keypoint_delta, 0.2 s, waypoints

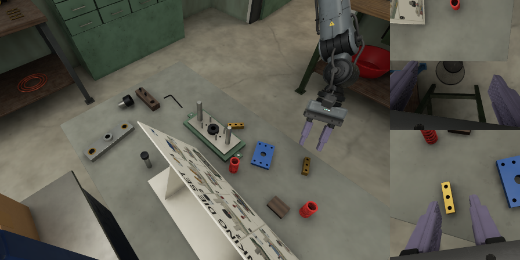R 320 549 358, -27 78 -56, -90 0 44, 38. L 380 319 88, -15 99 5, 87 11 48, 94. Base. Camera 627, -4 79 61, 100 5 0

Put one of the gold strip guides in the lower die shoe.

R510505497506498498504499494 L500500500
